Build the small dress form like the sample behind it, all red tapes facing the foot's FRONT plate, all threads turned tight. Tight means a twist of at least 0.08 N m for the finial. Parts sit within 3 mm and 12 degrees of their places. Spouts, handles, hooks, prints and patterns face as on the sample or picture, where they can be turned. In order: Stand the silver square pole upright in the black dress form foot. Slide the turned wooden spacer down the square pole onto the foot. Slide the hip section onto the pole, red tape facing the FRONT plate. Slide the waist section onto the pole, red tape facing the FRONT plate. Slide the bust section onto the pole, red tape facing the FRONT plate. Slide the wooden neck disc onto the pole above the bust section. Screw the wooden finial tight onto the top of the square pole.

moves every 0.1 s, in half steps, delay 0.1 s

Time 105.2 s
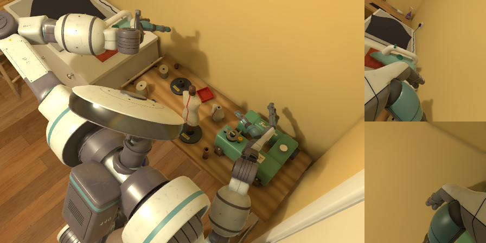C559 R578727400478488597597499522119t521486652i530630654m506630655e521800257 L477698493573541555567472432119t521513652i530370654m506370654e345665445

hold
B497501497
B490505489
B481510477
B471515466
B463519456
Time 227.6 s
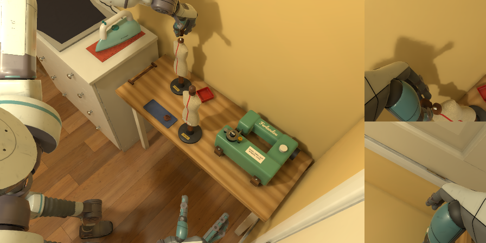C559 R521726303541488590591499458119t521486652i530630654m506630655e389800223 L504698483481596519423498436017t521462653i533425654m509423654e384609455

hold
hold
hold
hold
L500506502500500502500
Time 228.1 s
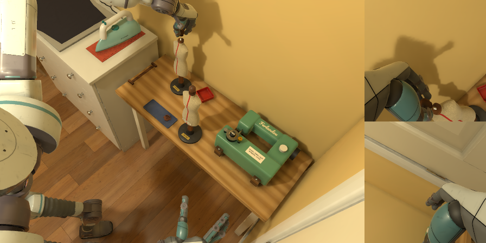C559 R521727303541488590591499458119t521486652i530630654m506630655e389800223 L504698483481596519424497436017t521462653i533425654m509423654e384609455

L498514504500500504500
L498518506498500504500
L498516506498500504500
hold
L500502500
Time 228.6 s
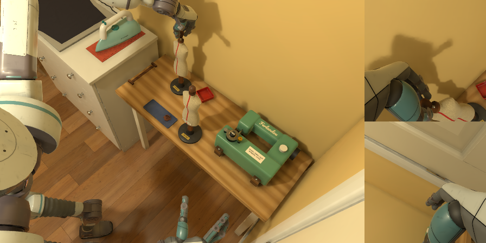C559 R521727303541488590591499458119t521486652i530630654m506630655e389800223 L504701484478596518424494436017t521462653i533425654m509423654e385610456

L500500498
hold
hold
hold
L500506500
L500512500
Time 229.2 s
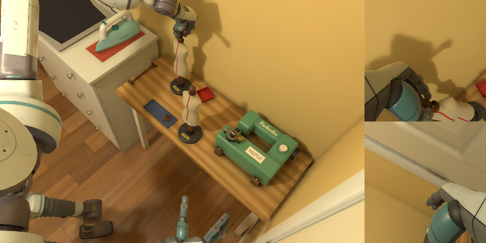C559 R521727303541488590591499458119t521486652i530630654m506630655e389800223 L504701484478596518424494436017t521462653i533425654m509423654e385610456

L500514500498500502500
L500512500
L500508500500500500500
hold
hold
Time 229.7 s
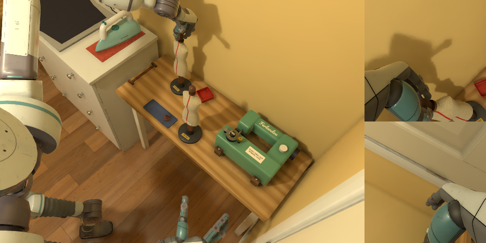C559 R521727303541488590591499458119t521486652i530630654m506630655e389800223 L504704484477596517424493436017t521462653i533425654m509424654e386611457

hold
L500502502500508500500
L500502500500516500500t499488496i500504499
L498502500500524500500
L498502500500528500500t499489497m500506498
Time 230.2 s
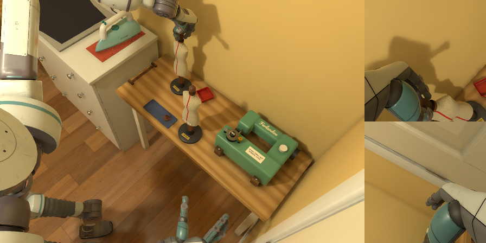C559 R521727303541488590591499458119t521486652i530630654m506630655e389800223 L504704484479596518420494440017t521462653i533425654m509424654e384612458

L498502500500530500500
L498502500500532500500i499503499
L498502500498532500500t499489497
L498502500498532500500
L498502502500532500500
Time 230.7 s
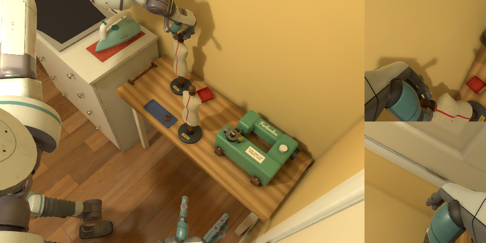C559 R521727303541488590591499458119t521486652i530630654m506630655e389800223 L504704484485596524406494465018t521462653i534425654m509424654e376620463

L498502502500528500500t499492498i500502500m500504499
L498502500500518500500t500497500i500501500m500501500
Lt500501500i500499500m500499500
hold
Lt500501500i500499500
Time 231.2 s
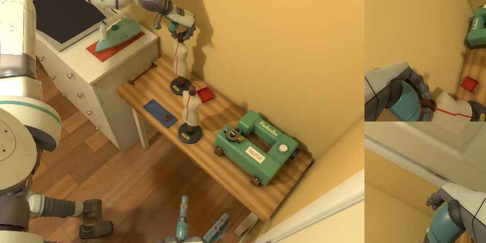C559 R521726303541488590591499458119t521486652i530630654m506630655e389800223 L503704484491596527401494485019t521463653i534425654m509423655e371627468

Li500499500m500499500
Lt500503500i500497500m500497500
Lt500507500i500492500m500491500
Li500491501
Lt500504500m500495500
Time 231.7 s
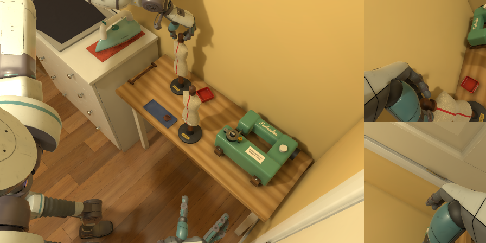C559 R521727303541488590591499458119t521486652i530630654m506630655e389800223 L503704484490596526401494485031t521469653i534419654m509416654e371627468

Li500497500
hold
L500500500498500500500i500499500
L500498502488496497500
L500496506480492493500
L497498508477490490500
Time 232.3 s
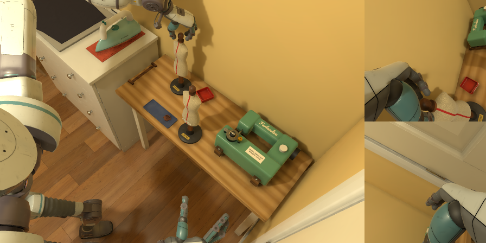C559 R521727303541488590591499458119t521486652i530630654m506630655e389800223 L503704484491597523401494484037t521471653i534413655m509413654e370628468

L496498506477490490500
L498498504477490490500
L500496504479486491500
L500498502486466493500
L500498500496446498500
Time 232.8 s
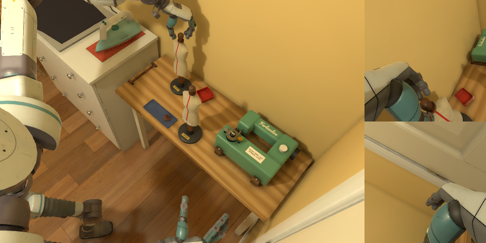C559 R521727303541488590591499458119t521486652i530630654m506630655e389800223 L503703484498600501403499474038t521471653i534413655m509413654e365638472

L502498496502434500500
L504498494502430500500
L504500498502428500500
L502502500502418500500
L502502500502408502500e595444450
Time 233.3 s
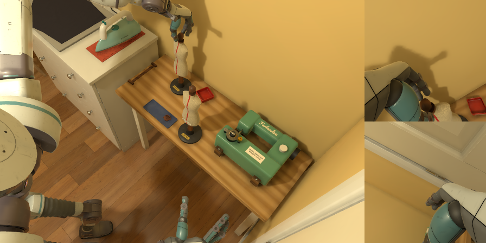C559 R521727303541488590591499458119t521486652i530630654m506630655e389800223 L503703484500600499435499424038t521471653i534413655m509413654e375615460

L504500498502400502500e602476469
L504502498502394502500e608498479
L504502500500392502500e607518489
L502502500500394502500t501499500i500502500m500501500e602538501
L500502500500408504500t501495500i500505500m500504500e586536498
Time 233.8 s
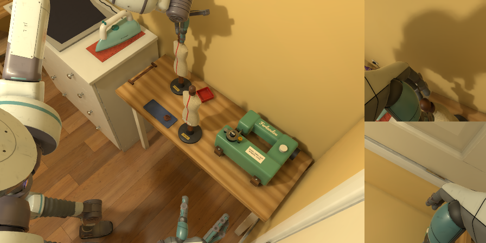C559 R521727303541488590591499458119t521486652i530630654m506630655e389800224 L504703484501600499524499403038t521471653i534413655m509413654e401610452

L498502500500426504500i500506500m500505500
L500500498500456502500t500495500i500506500m500505500
L500498498500484502500t500496500i500506500m500505500
Lt500496500i500506500m500505500
Lt500496500i500506500m500505500
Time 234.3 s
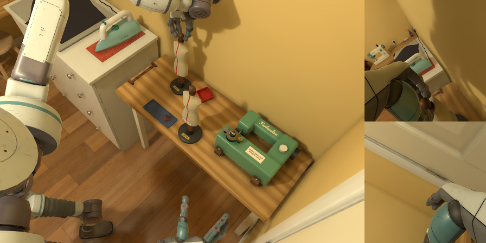C559 R521727303541488590591499458119t521486652i530630654m506630655e389800223 L504703484500600500572500430025t522465653i534421655m509420655e416614450

L500502500500502500500t500496500i500506500m500505500
Lt500499499i499502499m500501499
Lt500494499i499503499m500501499
Lt501490497i499504498m500503498
L500500502498502500500t501488497i499505498
